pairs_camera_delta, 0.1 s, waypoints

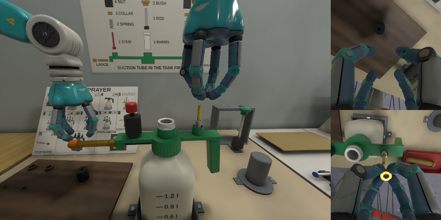R 68 -31 199, 0 96 29, 78 18 -60, 12, tips 0 -12 123, 12 0 123, 0 13 123, -13 0 123. L -227 57 305, -1 96 29, 19 -28 94, 44, tips 0 29 123, 29 0 123, 0 -28 123, -28 0 123. Base. Head 22 17. Camera 322, 0 -96 -30

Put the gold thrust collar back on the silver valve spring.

R: position x=-5 y=+0 z=+1 rotation rx=+0.0 ry=+2.0 rz=+0.8 grip=-12 thumb thumb_x=+0 thumb_y=+7 thumb_z=-4 index index_x=-10 index_y=-1 index_z=-5 middle middle_x=+1 middle_y=-9 middle_z=-5 ring ring_x=+10 ring_y=-1 ring_z=-5 | L: position x=-24 y=+46 z=+19 rotation rx=+0.0 ry=-4.4 rz=-0.8 grip=+1 thumb thumb_x=+0 thumb_y=+0 thumb_z=+0 index index_x=+1 index_y=+0 index_z=+0 middle middle_x=+0 middle_y=+0 middle_z=+0 ring ring_x=+0 ring_y=+0 ring_z=+0 | base forward=+0 left=+0 turn_left=+0.0 | head pan=-0.6 tilt=+0.0
